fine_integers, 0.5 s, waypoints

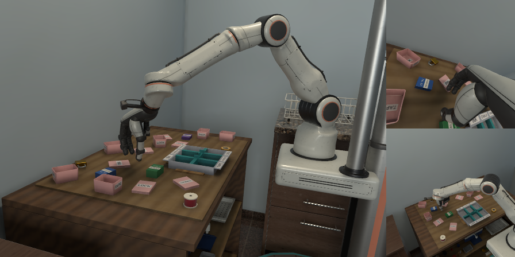R 680 295 93, 0 -2 -100, 84 -55 1, 53, tips 21 29 176, 33 104 178, 8 104 178, -14 57 94, -30 55 84. Base. Camera 154 1229 459, 30 -92 -25, -95 -32 4
68020,29482,9339,27523,14860,-119,5348,2097,2905,17640,3345,10383,17764,849,10382,17758,-1385,5717,9381,-3049,5524,8439,0,0,0

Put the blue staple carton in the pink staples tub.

75687,35959,8875,24641,19538,-88,5279,2107,2916,17642,3343,10389,17762,847,10389,17754,-1386,5718,9402,-3019,5512,8360,2,1,1
